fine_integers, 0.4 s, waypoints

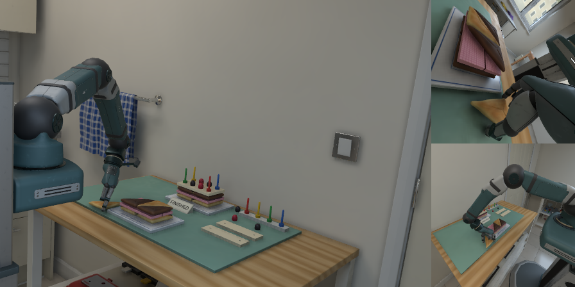R 450 242 26, -15 13 -98, -69 -73 1, 44, tips 15 6 125, 15 87 126, 6 43 74. Base. Camera -469 -996 572, 76 63 -19, 65 -75 10
44982,24156,2626,-28477,11333,2877,4418,1508,589,12474,1526,8699,12578,631,4314,7391,0,0,0

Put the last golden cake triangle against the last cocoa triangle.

44979,24146,2627,-28393,11298,2889,3281,1502,1171,12472,1531,7848,12530,634,4322,7315,-4,0,1
